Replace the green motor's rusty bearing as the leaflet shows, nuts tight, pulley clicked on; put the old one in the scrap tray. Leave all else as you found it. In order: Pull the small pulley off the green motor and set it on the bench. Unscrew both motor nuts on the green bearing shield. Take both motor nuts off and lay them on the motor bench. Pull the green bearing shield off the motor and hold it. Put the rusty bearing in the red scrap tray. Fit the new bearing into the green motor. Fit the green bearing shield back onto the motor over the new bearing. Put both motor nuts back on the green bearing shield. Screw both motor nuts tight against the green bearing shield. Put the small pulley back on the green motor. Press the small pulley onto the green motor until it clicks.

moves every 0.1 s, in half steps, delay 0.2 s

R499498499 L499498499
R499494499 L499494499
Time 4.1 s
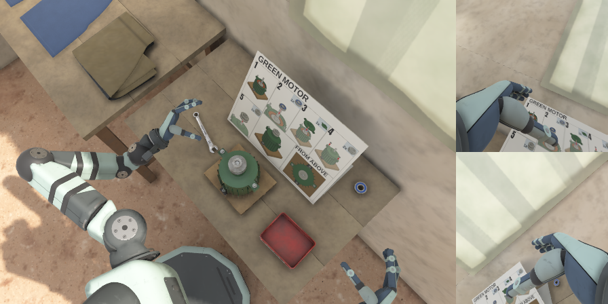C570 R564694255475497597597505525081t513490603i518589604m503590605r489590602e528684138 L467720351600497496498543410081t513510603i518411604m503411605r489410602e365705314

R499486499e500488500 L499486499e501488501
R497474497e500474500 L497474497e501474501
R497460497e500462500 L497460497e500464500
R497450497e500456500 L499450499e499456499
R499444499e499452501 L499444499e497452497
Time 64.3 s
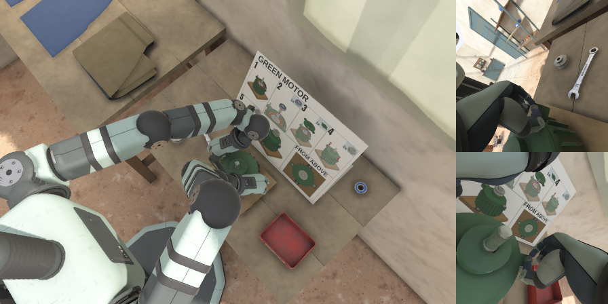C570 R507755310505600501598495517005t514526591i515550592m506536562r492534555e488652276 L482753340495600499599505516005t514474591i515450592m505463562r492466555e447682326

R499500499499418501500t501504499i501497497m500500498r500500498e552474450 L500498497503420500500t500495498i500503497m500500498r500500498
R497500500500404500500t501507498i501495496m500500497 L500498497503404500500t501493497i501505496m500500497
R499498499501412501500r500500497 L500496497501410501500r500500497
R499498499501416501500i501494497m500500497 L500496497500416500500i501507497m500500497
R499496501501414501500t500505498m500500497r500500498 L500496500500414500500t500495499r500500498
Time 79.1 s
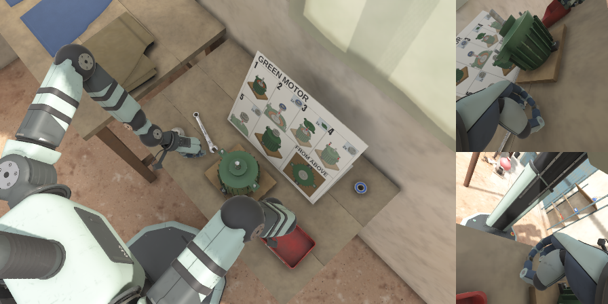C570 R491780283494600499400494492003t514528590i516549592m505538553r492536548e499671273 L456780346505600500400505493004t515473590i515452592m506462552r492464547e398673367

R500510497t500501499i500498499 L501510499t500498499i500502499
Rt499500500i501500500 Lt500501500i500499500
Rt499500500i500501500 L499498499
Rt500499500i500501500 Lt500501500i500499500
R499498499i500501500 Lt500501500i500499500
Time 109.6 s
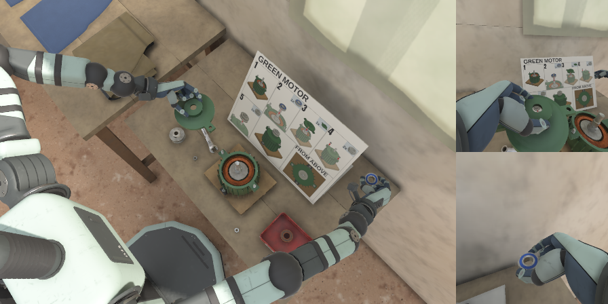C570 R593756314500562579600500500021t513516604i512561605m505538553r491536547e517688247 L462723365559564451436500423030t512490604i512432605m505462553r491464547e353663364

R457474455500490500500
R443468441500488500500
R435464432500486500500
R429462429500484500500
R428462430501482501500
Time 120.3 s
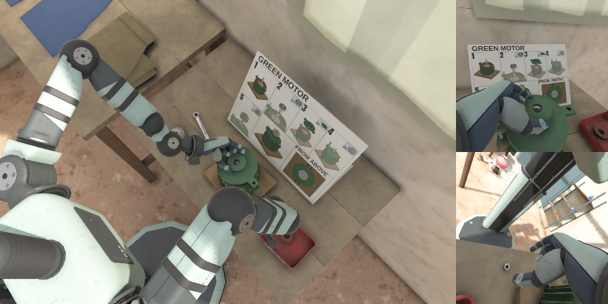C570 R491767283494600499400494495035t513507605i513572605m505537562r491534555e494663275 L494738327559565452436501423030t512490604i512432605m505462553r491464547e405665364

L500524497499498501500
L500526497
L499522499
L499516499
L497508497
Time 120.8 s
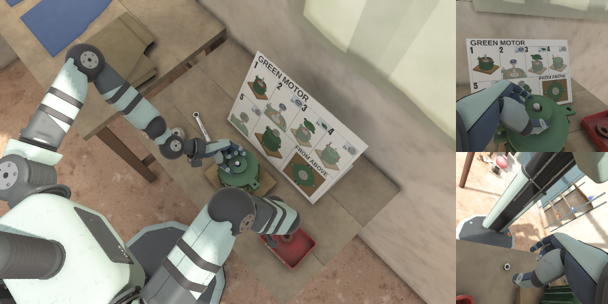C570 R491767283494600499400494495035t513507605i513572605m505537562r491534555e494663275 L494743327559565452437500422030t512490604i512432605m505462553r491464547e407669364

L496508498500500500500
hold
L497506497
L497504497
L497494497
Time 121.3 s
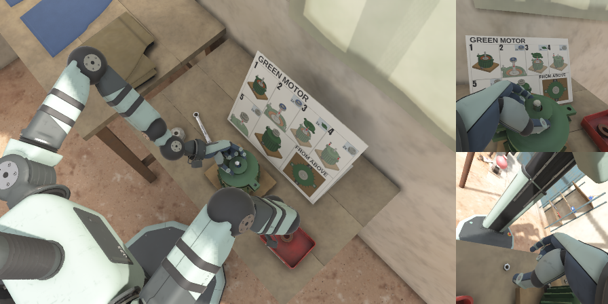C570 R491767283494600499400494495035t513507605i513572605m505537562r491534555e494663275 L494745327560564452437501422030t514490605i512432605m505462553r491464547e407671364

L497484497
L497482497
hold
hold
hold
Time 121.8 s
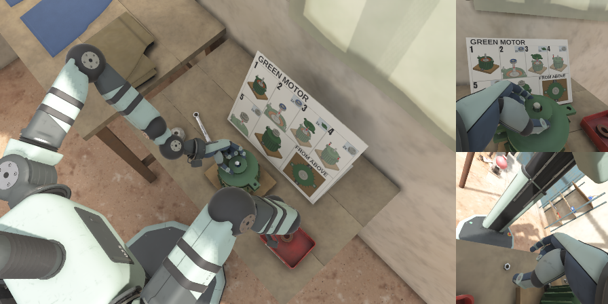C570 R491767283494600499400494495035t513507605i513572605m505537562r491534555e494663275 L494743327560564452437500422030t513490605i512432605m505462553r491464547e407669364

hold
hold
hold
L499502499501502499500
L499510499
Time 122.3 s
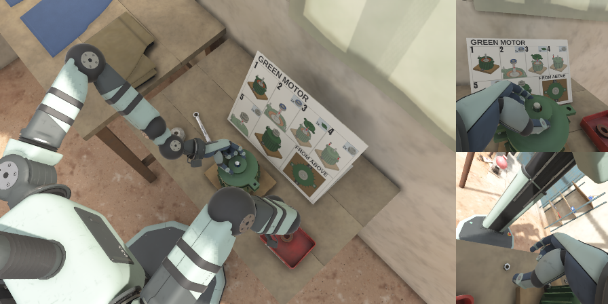C570 R491767283494600499400494495035t513507605i513572605m505537562r491534555e494663275 L494743327560564452437500422030t513490605i512432605m505462553r491464547e407669364

L499514499501502499500
L499514499
hold
hold
hold
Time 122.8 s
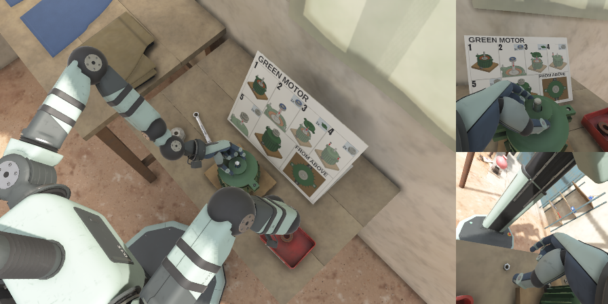C570 R491767283494600499400494495035t513507605i513572605m505537562r491534555e494663275 L494746327559565452436502423030t513490605i512432605m505462553r491464547e407671364

hold
L497504497
L499514499t503458485
L500518497
L500516497
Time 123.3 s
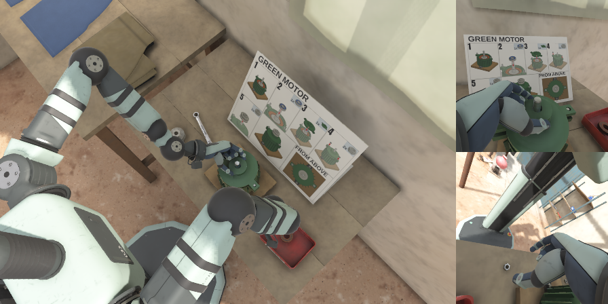C570 R491767283494600499400494495035t513507605i513572605m505537562r491534555e494663275 L494747327560564452436502423030t513490605i512432605m505462553r491464547e407672364

L499508499
hold
hold
hold
Lt501477496i503527494
L499500496t499500500i500500501
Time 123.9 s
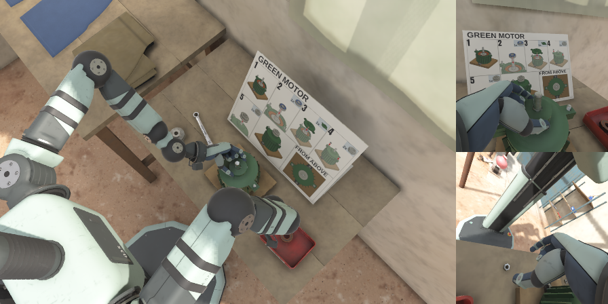C570 R491767283494600499400494495035t513507605i513572605m505537562r491534555e494663275 L494749327560564452436502423030t512490604i512432605m505462553r491464547e408675364

L499500496t500500499i500499500
L496498498t501500500
L483484511i500500499
L468466522t500501500
L461456529t500504499i500496500
L463460527t500507500i501492501m500501504r500501504e445472514
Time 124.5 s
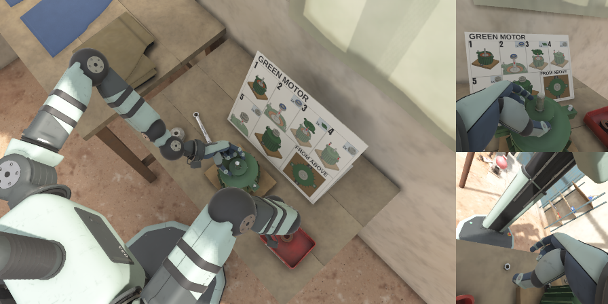C570 R491767283494600499400494495035t513507605i513572605m505537562r491534555e494663275 L492747329559565452436502423034t512492604i512430604m505462553r491464547e407673364

L477474516t500508500i501490501m500502506r500501505
Li501492500m500501506r500500505
Lt500502500i500497500m500500505r501501505
L500500497i500501500m500499504
Lr500501503
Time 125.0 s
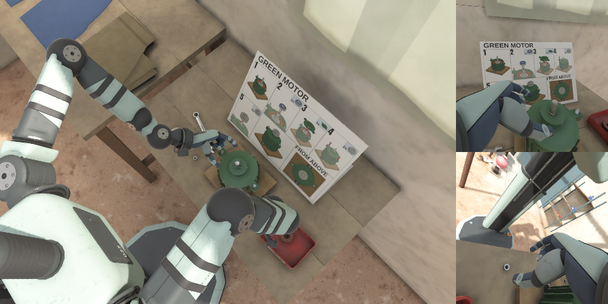C570 R491767283494600499400494495035t513507605i513572605m505537562r491534555e494663275 L486741334560564452436502423047t512501604i512419605m505464559r491465552e396667367

Li500502500
Lm500500501r500500501
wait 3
Lt500502500i500497500
Lt500506500i500493500
Lt500508500i500491499
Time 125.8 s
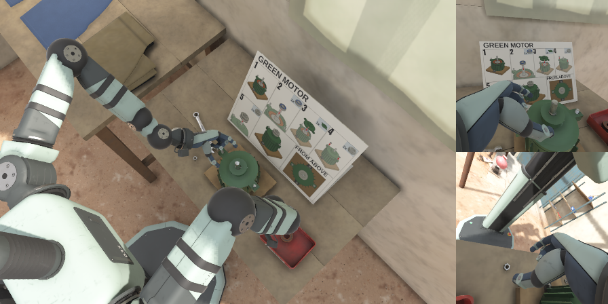C570 R491767283494600499400494495035t513507605i513572605m505537562r491534555e494663275 L486741334559564452436502423046t512501604i512421605m505463562r492466556e396667367

Lt500508499
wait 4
Ri500501500
Rt500496500i500505500
Rt500490500i500511500
Rt500485499i500515499
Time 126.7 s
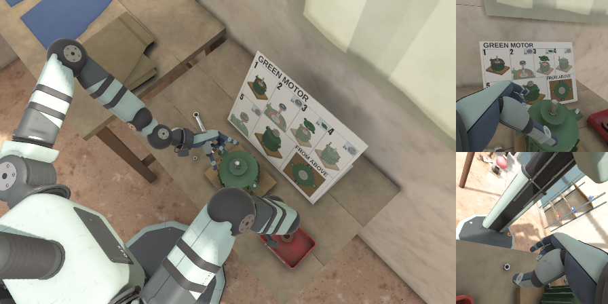C570 R491767283494600499400494495035t513507605i513572605m505537562r491534555e494663275 L486741334559564452436502423061t512511603i512412604m505463562r492466556e396667367

Rt500487498i500512498
hold
hold
Rt500498500
hold
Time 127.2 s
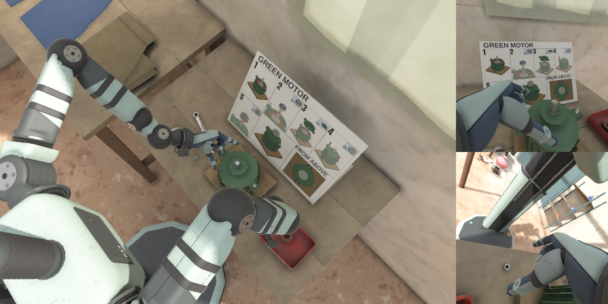C570 R491767283494600499400494495059t513491603i512589604m505537562r491534555e494663275 L486741334559564452436502423061t512511603i512412604m505463562r492466556e396667367

hold
R500526497t500509501i500497501 L473496515518518507500t500497501i500504501
R499550496501500499500t500512497i500494502 L447496531536534515500t500493502i500507501
R497556497t500511495i500491499 L435494540545540518500t500491500i500509496
R497546500t500509490i500489494 L434496538546542519500t500489495i500508491
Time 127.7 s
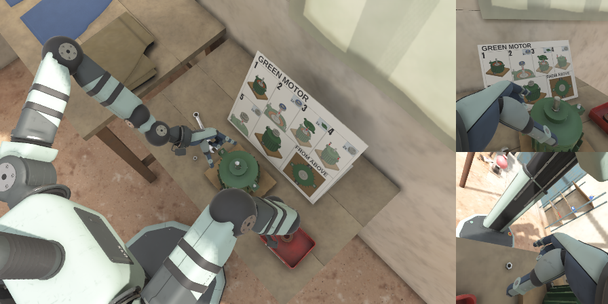C570 R491771283494600499400494495055t513494604i512588604m505537562r491534555e495664275 L482741336553571453430506429058t512510604i512416605m505463562r492466556e394665367

R499528499t500508490i500489489 L434498538548544521500t500489489i500506489
Rt500510492i500491488 L437504533545542521500t500490487i500506489
Rt501510495i501491492 L440522527545542521500t501491490i501507493
Rt501510498i501491497 L446546519543540519500t501491495i501509496
Rt501506499i501490499 L463574505535532516500t501490498i501510499
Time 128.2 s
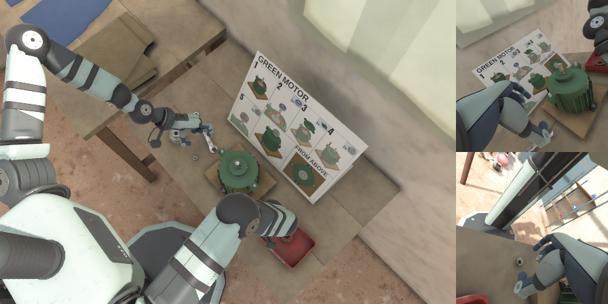C570 R491779283495600500400495495030t513511592i513569593m505537562r491534555e497673275 L464742347523594474407513465033t513492594i512430594m505463562r492466556e382652366

Ri500495500 L478596491527524513500t500495500i500505500
Ri501496500 L489604483520518509500i500505500e558570511
L495602483517514506500i500503500e556580507
Rt500501500 L496586487511508503500e542572504
Rt500499500 L497570491t501497500i500501500
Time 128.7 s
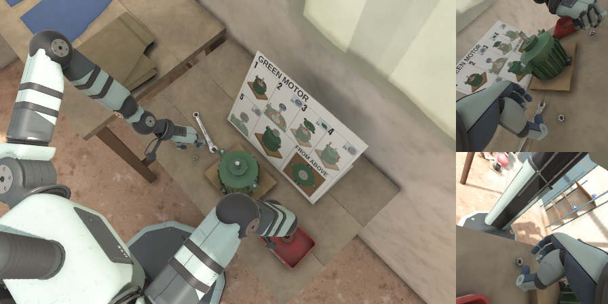C570 R491779283495600500400495495017t514518590i514559592m505537562r491534555e496673275 L456765348507600497401506492018t513483591i514441592m505463562r492466556e391659367

Rt500502499i500496498m500500499 L497540494t500498499i500502499
Rt500501500i500499500m499500500 Lt501494498i501506498m500500498r500500498
Ri500499500 Lt500498500i500499500m499500500r499500500
Rt500501501i500502501m500500501 Lt500497500i500502500m499500500r500500499
Rt500501500 Lt500501501i499497501m500500501r500500501
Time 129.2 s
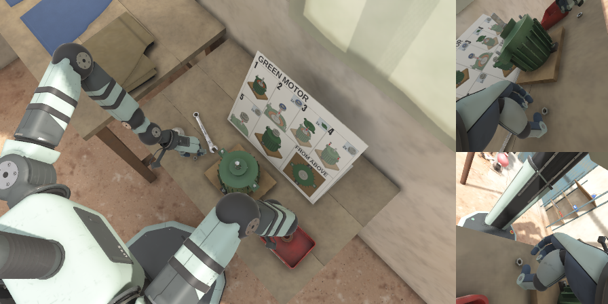C570 R491779283495600500400495495014t514520590i514556591m505537562r491534555e496673275 L456778347506600500400506495012t514479590i515445590m505463561r492466555e397672367

hold
Lt500501500
Li500499500
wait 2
R499512496500506500500t500501500i500498500 L500512497500506500500t500499500i500501500
R496526496500510500500t500504499i500496498m500500498r500500499 L500526497500512500500t501496499i501504499m500500499r500500499
R497528497t500501500i500499500m500500499r500500501 L500528497t500499500i500501500m500500501r500501500
R500522497501502501500m500500501r500500501 L500522497m500500501r500500501
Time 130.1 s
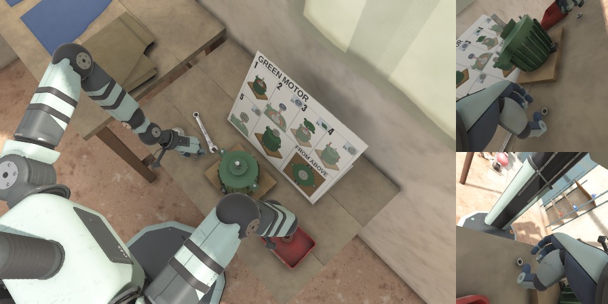C570 R491780283495600500400495496014t514521590i514558592m505537563r491534555e497674274 L456778347506600500400506496013t514479590i514442591m505463562r492466555e397673367

R500516497m500500501 L500516497r500500501
R497512497 L499512499
R499508499 L499508499
R500504497
R500502497 L500502497
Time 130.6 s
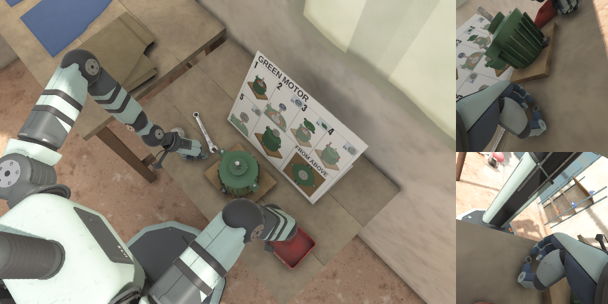C570 R491786283494600500400494499012t514522590i514557592m505537562r491533556e498679273 L456784347505600500400505500012t514478590i514443591m505463563r492466556e399677367

hold
hold
Rt501499501
L499498499
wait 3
Rt500503501i500496500 Lt500497500i500503500
Rt500504501i500495500 Lt501495500i501505500
Ri500495500
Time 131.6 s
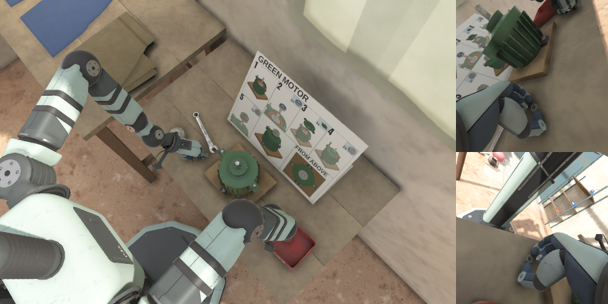C570 R491786283495600500400495499011t514523590i514557592m505537562r491534556e499679273 L456785346505600500400505500012t514478590i514443591m505463563r492466556e400678367

Ri501495500 Li500505500
Rt501502500i501495500 Li500505500
Ri501495500 Lt500499500i501505500
Rt500499500i500499500 Lt500502499i500501499m500500499
Rt500501499i500498498m500500499r500500498 Lt500499498i500502498m500500498r500500498
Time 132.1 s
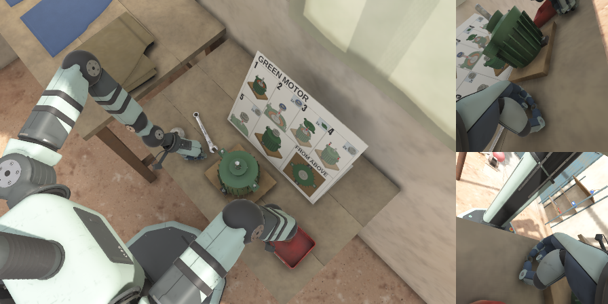C570 R491786283495600500400495499004t514526590i515550592m505537562r491534556e499679273 L456785346505600500400505500004t515473590i515449592m505463563r492466556e400678367

Rt500503499i500497498m500500497 Lt500497498i500502498m500500497
Rt501504498i501496498r500500497 Lt500496499i500503499m500500497r500500497
Rt501504499m500500497 Lm500500497
Rm500500497r500500498 Lm500500497r500500498
Rr500500498 Lt501496499i501504499r500500498
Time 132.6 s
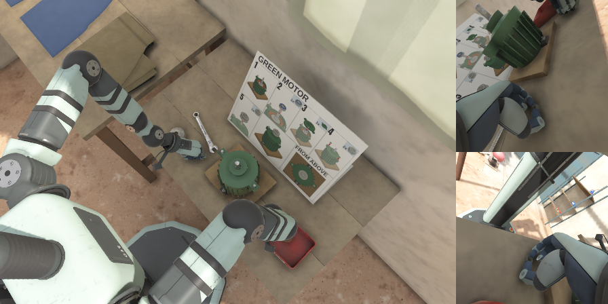C570 R491786283495600500400495499003t514526590i515548591m505537560r491534554e499680273 L456785346505600500400505500004t515473589i515451591m505463560r492466554e400678367

Rm500500497r500500498 Lm500500497r500500498
Lr500500498
R499496499m500500498r500501498 L500496497
R499490499 L500488497m500499498r500499498
R500474497500498500500 L499476499
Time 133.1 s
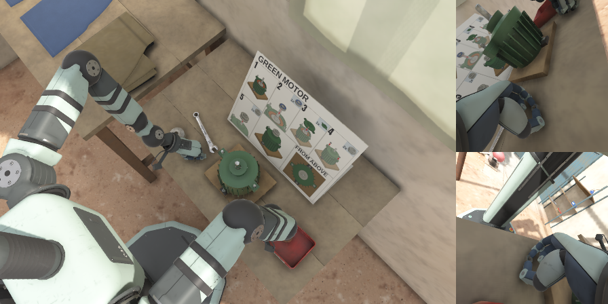C570 R491786283494600500400494499003t514527590i516548591m505537556r491534551e499680273 L456785346505600500400505500003t515473590i516451592m505463556r492466551e400678367

R500458497500494500500 L499464499501498501500
R501434501500480500500m500501499r500501499 L501442499501484501500
R501410504500456500500e468432519 L504418499501460501500
R503398506499442499500e464420515 L506404497501446501500
R503398506500440500500e464418506 L506402494501444501500
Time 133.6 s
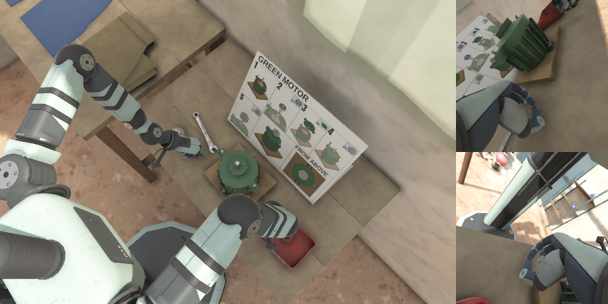C570 R491778283494600500400494493003t515527590i516548591m505537555r491535549e496672275 L456777346505600500400505495004t515473590i516451592m505462554r492465549e398671367

R505406509500442500500e467428501 L506410494501446501500e532424472
R508422514500446500500e470450501 L513422496501448501500e556430460
R512434521499448501500 L518430496501450501500e581432442
R522456537499448501500 L531446495501448504500e606444423
R530476554500446500500 L547462491503442503500
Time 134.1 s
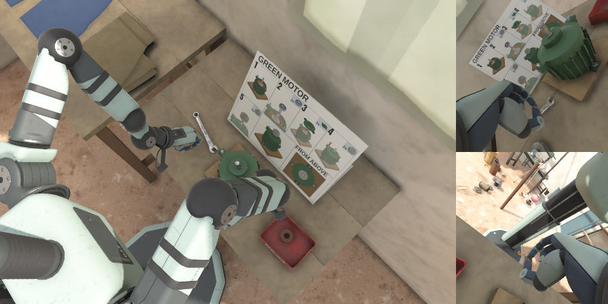C570 R492754285496600498415495447004t515527590i516548591m505538554r491535548e486652277 L457755346505600502412505452004t515473590i516451592m505462554r492465549e402652362

R533500563500450500500 L564486489503444503500
R535512566500456500500 L573506483503448503500
R537520570500458500500 L575516480501450501500
R537520570501458499500 L574520482501452501500
R524512546501472499500 L550514486500468500500
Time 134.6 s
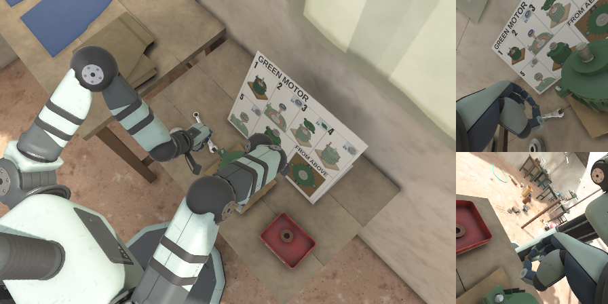C570 R500747300497600495452494413004t515527590i516548591m505538554r491535548e486660280 L471745344502600504448505415004t515473590i516451592m505462554r492465549e429645341

R507504519 L519504491501486499500
hold
L496498498
hold
hold
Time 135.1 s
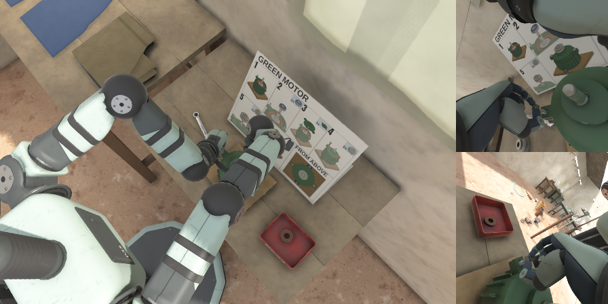C570 R506751311498600495471494405004t515527590i516548591m505538554r491535548e488674280 L482748341502600505471505405004t515473590i516451592m505462554r492465549e440651331

hold
hold
hold
hold
hold
hold
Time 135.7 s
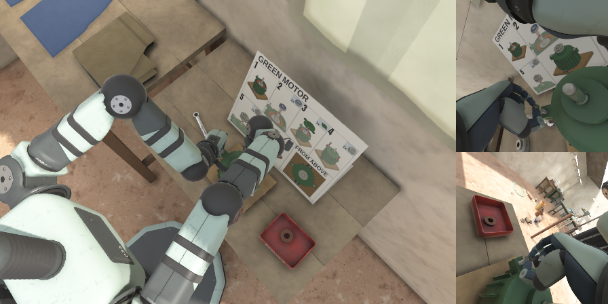C570 R506751311498600495470495405004t515527590i516548591m505538554r491535548e488674280 L482748341502600505470505405004t515473590i516451592m505462554r492465549e440651331

R496498496 L497500500i500505498r500499499
hold
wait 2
R497504497t501505498i500496498 L497504497t501494498i501505497
R496510496500498500500t501506498i500494498r500500499 L497510497t501493497i501506496
R494512497m500500499r500501499 L497512497i501507496m500500499
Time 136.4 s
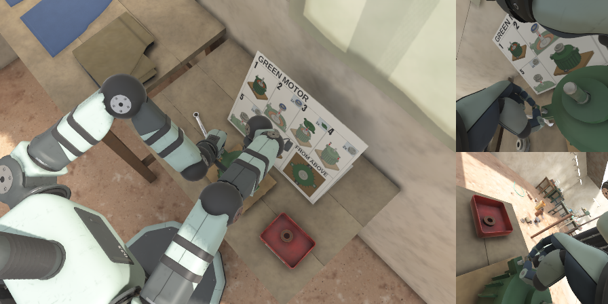C570 R505751310498600495470495405004t515527590i516548591m505538554r491535548e488673280 L482748341502600505470505405004t515473590i515452592m505462554r492464548e440651331

R497510497i501493497 L499510499t501492497r500500499
R497510497t501507498 L499508499
R497508497t501507497r500500499 L499508499
R497506497 L497508497r500499500
R499506496 L497508497
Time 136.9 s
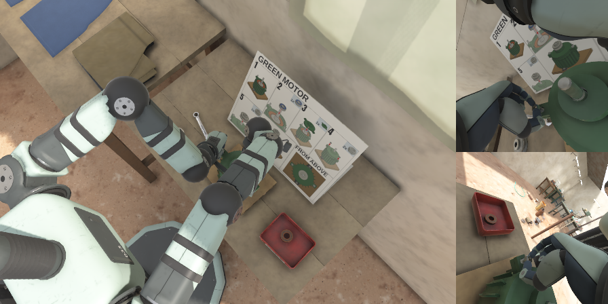C570 R505754310498600495471494404004t515527590i515548592m505538553r491536547e487676281 L482751341502600505470505405003t516473591i515452592m505462553r492464547e441653331

R497506497 L499508499
R497504497500508500500 L499504501500506500500
R499502499501544499500 L499502501499542499500
R499502501501582499500 L499502501497582500500
R499500501500596500500 L500502500499596499500
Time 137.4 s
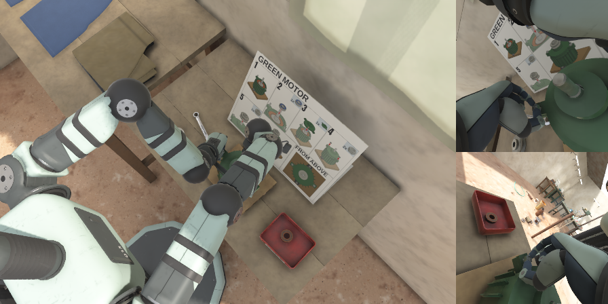C570 R505755310498600495469495405004t515526590i515547592m505538553r491536547e488677280 L482753341502600505469505405004t516473591i515452592m505462553r492463547e441655331

R499500501499592501500 L500502500499592499500
R499500501500588500500 L499500499499588499500e420496576
R499500501500588500500 L499500499497588497500
R499498501500588500500 L500500497497590497500
R500498500503594500500 L500498497499596496500
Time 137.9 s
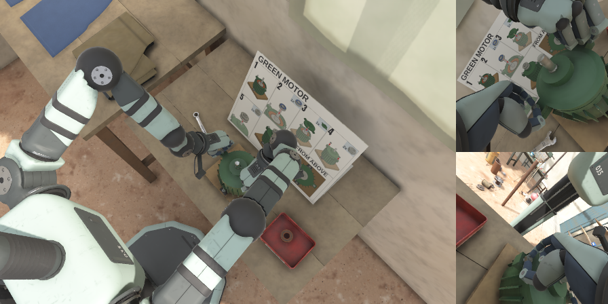C570 R505756311496600497411495454003t515527590i515547591m505538553r491536547e500674271 L483754341503600503411504454004t516473591i515452592m505462553r492463547e425648348

R501500501503606500500 L502498496499608496500
R503500500500614500500 L502500496499618496500
R503500500500616500500e537458426 L502500496497620497500
R503500500501618499500 L500500494497620497500
R503500500501618499500 L499500496497620497500
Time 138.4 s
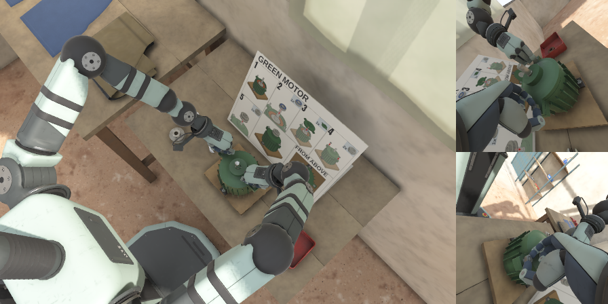C570 R506756312495600501410495543003t515526590i516547591m505538553r491536547e512661256 L483754341504600498410504542004t516473591i515452592m505462553r492463547e416652356

R501500499501616499500 L499500496499620499500
R501500499501618499500 L496500496499620499500
R501500499501612499500 L496502496499612499500
R500500497501598499500 L496502498499600499500t499493497
R499500499499588499500e472500555 L496502498499588499500
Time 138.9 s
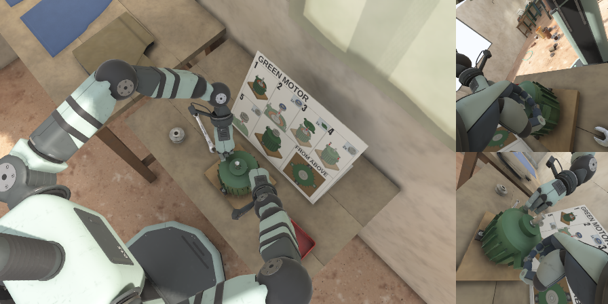C570 R507756312499600505496495600003t514526590i516547591m505538553r491536547e516652243 L483753340500600495496505600004t516473591i515452592m505462553r492463547e431666348

R499502499499584499500 L496502498499584499500
R499502499500584497500 L494502500499584499500e532544450
R499500499500584497500 L494502500499584499500
R497500500499594499500 L493502498500594500500
R499502499499606499500t501506498i501495498e419534592 L493500498500604500500
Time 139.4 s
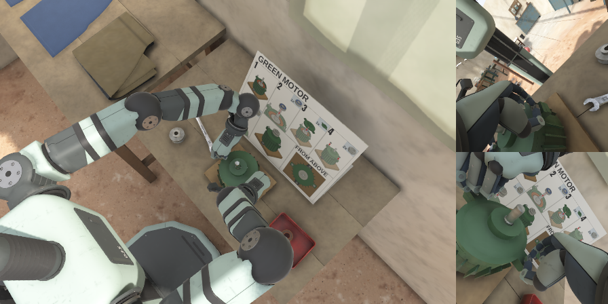C570 R508756311502600504565495576003t514527590i515547591m505538553r491536547e508652257 L482754339497600496566505575003t516473591i515451592m505462553r492463547e441680336

R499500499500580497500t500503499i500498499 L494500500500576500500t500497499i500503499
R497500500500538497500t501500500i500501500e464510532 L494500500499536501500t500499500i500499500
Rt501500500 Lt501500500
Rt501499500i500501500 L496500498500500500500t501501500i500498500
R500500500t501498500i500501500
